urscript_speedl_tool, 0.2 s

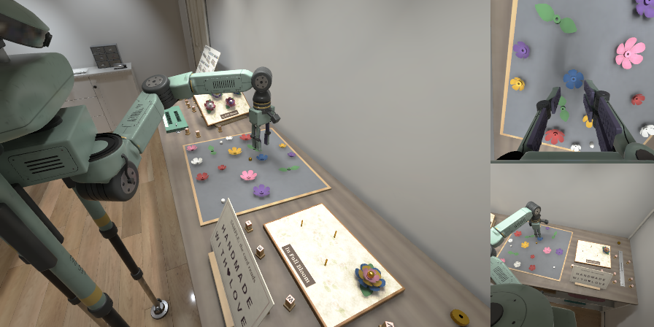R 48 462 782, 0 100 -1, -79 0 -61, 40. Base. Camera 1406, -2 58 81, 100 4 0

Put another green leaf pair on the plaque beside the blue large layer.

speedl(in_tool([-0.205, -0.060, 0.029, -0.01, 0.02, -0.44]), a=5)
rq_move(169)
set_base([0.000, 0.000, 0.00])
